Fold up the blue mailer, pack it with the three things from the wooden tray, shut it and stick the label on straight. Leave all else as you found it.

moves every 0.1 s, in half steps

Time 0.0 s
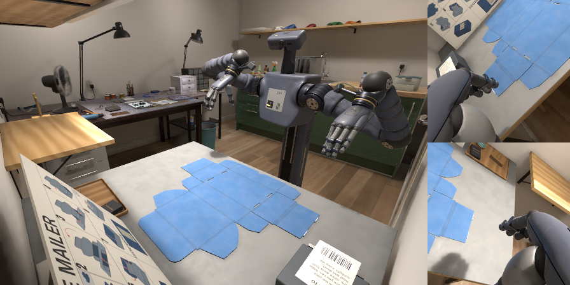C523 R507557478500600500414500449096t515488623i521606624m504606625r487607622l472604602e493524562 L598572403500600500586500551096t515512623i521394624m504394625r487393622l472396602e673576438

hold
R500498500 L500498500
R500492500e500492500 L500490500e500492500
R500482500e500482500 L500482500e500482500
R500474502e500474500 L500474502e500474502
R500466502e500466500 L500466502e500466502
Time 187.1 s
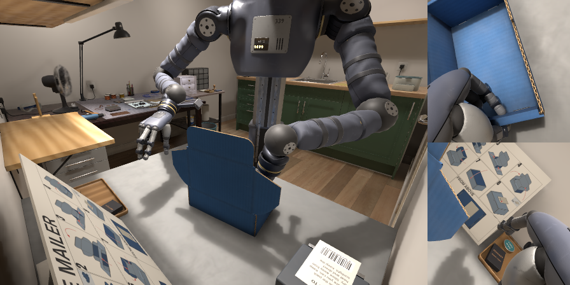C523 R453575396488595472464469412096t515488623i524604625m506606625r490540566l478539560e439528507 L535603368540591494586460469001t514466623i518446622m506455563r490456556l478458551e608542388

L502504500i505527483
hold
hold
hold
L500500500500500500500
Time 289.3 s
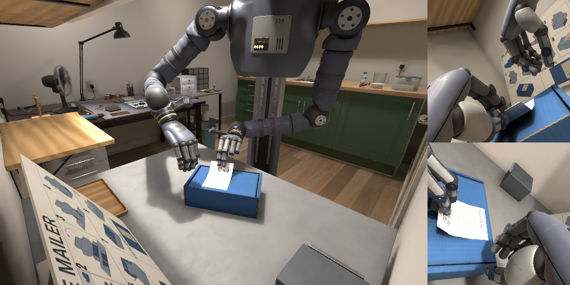C523 R479581391506600494570491429015t515532625i521562626m504562625r488563622l473565610e435532485 L506588403480564426517577562000t514457624i523447625m506446625r490457556l478458550e599559449

L500510504
Lt500490496i499506497m500505498
hold
L500500500
hold
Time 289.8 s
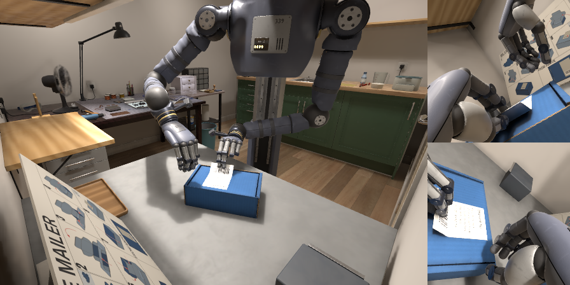C523 R479581391506600494570491429015t515532625i521562626m504562625r488563622l473565610e435532485 L506589404480564426517577562000t514458623i523447625m506446625r490457556l478458550e599559450

hold
hold
L498500502
hold
hold
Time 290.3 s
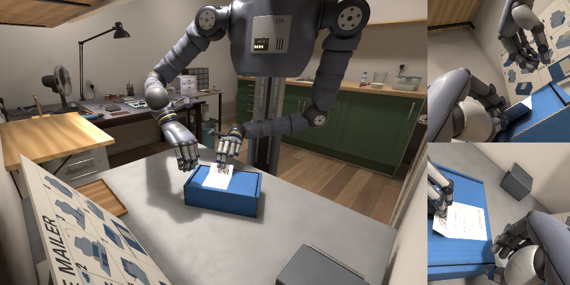C523 R479581391506600494570491429015t515532625i521562626m504562625r488563622l473565610e435532485 L505589404480564426517577562000t514458623i523447625m506446625r490457556l478458550e598559450

L500500500
hold
R514504497
R539510490
R561512486
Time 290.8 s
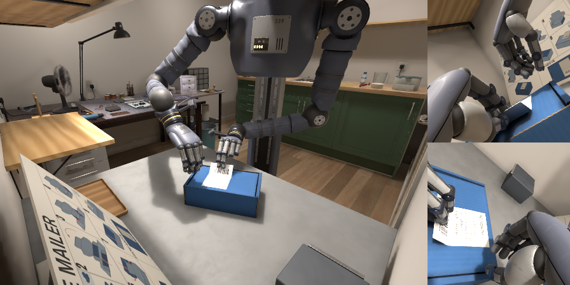C523 R484583390506600494570491429015t515532625i521562626m504562625r488563622l473565610e437534484 L505589404480564426517577562000t514458623i523447625m506446625r490457556l478458550e598559450

R567514483
R561516484
R551518487
R539522492
R526526495
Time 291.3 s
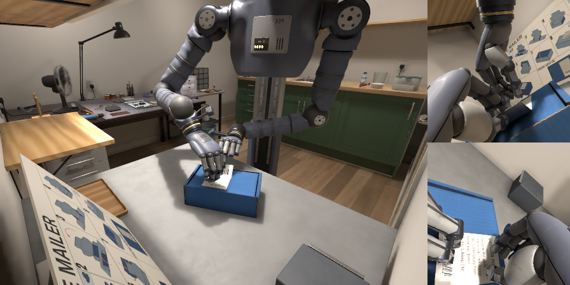C523 R498588386506600494570492429015t515532625i521562626m504562625r488563622l473565610e446542478 L505589404480564426517577562000t514458623i523447625m506446625r490457556l478458550e598559450

R514526497
R508520497
R502516500
R500520502
R500522502
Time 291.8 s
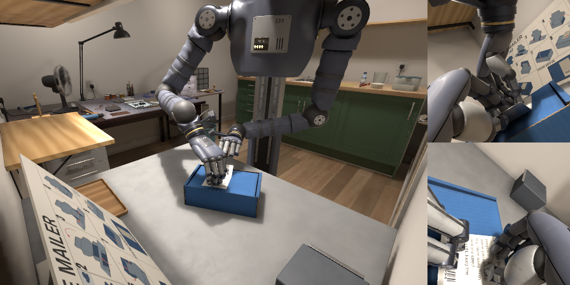C523 R499590386506600493570491429015t515532624i521562626m504562625r488563622l473565610e448544477 L505589404480564426517577561000t514458623i523447625m506446625r490457556l478458550e598559450

hold
hold
hold
Lt501495498i500503499m500503499e499500492
Lt500499500i500500501m500501500
L500498498t500501500i500498500m500498500e499502488
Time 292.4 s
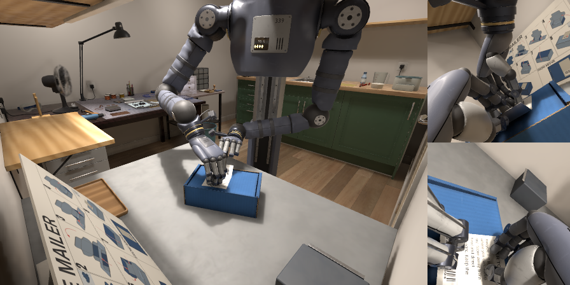C523 R499590386505600494570492429015t515532624i521562626m504562625r488563622l473565610e448544477 L505589404480564426517577562000t514459624i523446625m506446625r490457556l478458550e598559448

Lt500502500i500497500m500497500e499502490
Rt501500500 Lt500503500i500496500m500495500
Lt500507500i500494500m500494500r500501502l500501501
Lt501509500i500495500m500495500r501504503l501502505
Lt501508500r500501505l501501504
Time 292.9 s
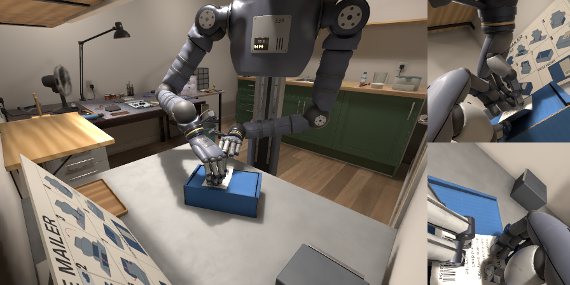C523 R499590386505600494570492429015t515532624i521562626m504562625r488563622l473565610e448544477 L505589404480564426517577562014t514468624i523439625m506439625r490460558l478460553e598559447

Lt501506500i501498501r500501504l501502504
Lm500499500r500499505l501501504
Ll500501504
Rt501501501 Lt501501500r500499503e497502492
Lr500500502
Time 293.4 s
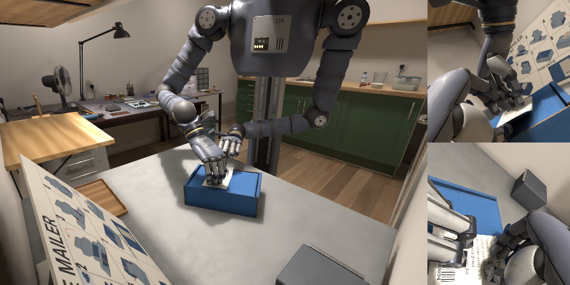C523 R499590386505600494570492429015t515532624i521562626m504562625r488563622l473565610e448544477 L505589404480564426517577561018t515471624i524438626m506438625r490459564l478461559e598559446

L500500500t501500500
L500500504r500501501
L503500512t501499501r500501501
R502522502 L504498518
L506498521t501499500
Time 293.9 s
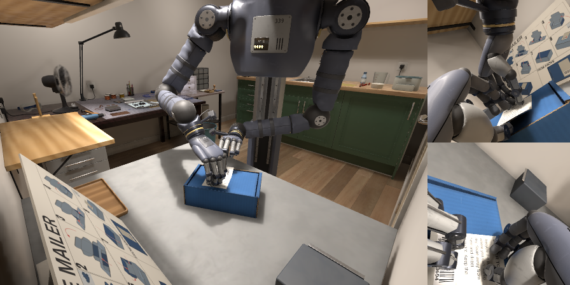C523 R499590386505600494570492429015t516532625i521562626m504562625r488563622l473565610e448544477 L506589407479564426517577561017t516470625i524438626m506438625r490460566l478461559e598559447

L506498521t500499500
Rt500501500 L506500521
L506500521e503500508
L509502525e503498508
Rt500499501 L506502519e503498510
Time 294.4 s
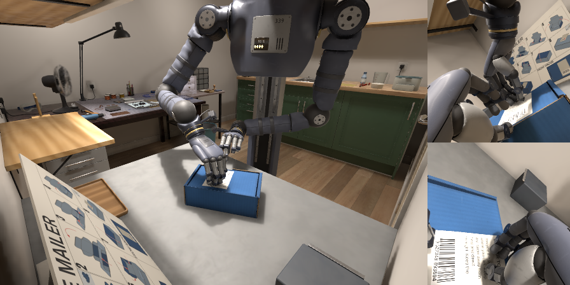C523 R499590386505600494570492429014t515533624i521562626m504562625r488563622l473565610e448544477 L508589414479564426517577562016t516469625i524438626m506438625r490460566l478461559e600559450

L503500508e501500508
L500500498e500502502
Rt500499500 Le498500500
hold
Rt500499500 L500500496
hold
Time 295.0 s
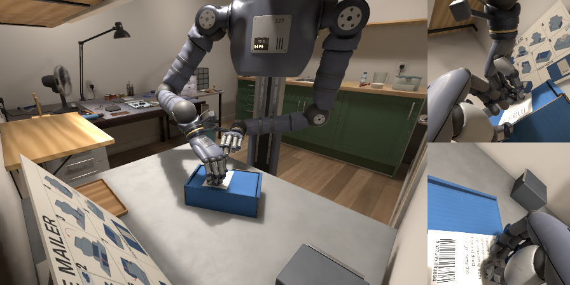C523 R499590386505600494570492429015t515532624i521562626m504562625r488563622l473565610e448544477 L508588415480564426517577562016t516469625i524438626m506438625r490460566l478461559e600559451

Rt500498501
L499502494
hold
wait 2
R502504498507498505500 L527486493502506500500t499507500i500493500m500493501
R501492494513498513500t500498501 L555470490504512498500
